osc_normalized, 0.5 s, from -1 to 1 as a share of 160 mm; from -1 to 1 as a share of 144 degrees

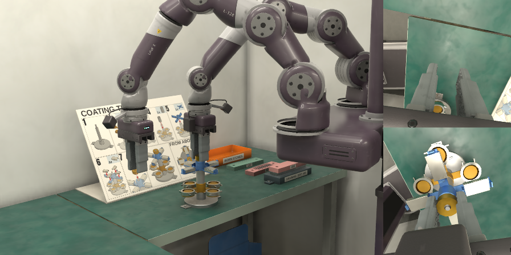R 398 134 142, 1 0 -100, 94 -33 1, 27. L 440 351 158, -1 0 -100, 98 -20 -1, 28. Base. Camera -443 1281 519, 59 -78 -20, -80 -60 -3

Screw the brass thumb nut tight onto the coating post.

[0.002, 0.000, -0.002, 0.003, 0.002, -0.401, 1.00, 0.000, 0.000, 0.000, 0.000, 0.000, 0.000, 0.40, 0.000, 0.000, 0.000]
